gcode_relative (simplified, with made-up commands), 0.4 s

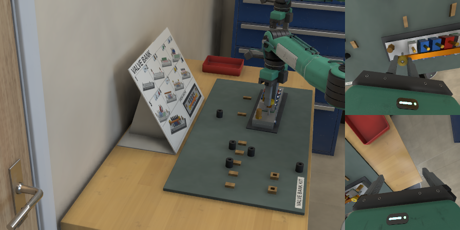R 704 -51 151, 0 0 -100, 0 -100 0, 110. L 521 400 95, 0 0 -100, -5 -100 0, 26. Base. Camera -92 1880 837, 50 -74 -46, -82 -57 2

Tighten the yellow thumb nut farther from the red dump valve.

T2 G91 G1 X0.1 Y0.0 Z0.0 A0.2 B0.3 C-5.8 S0.1
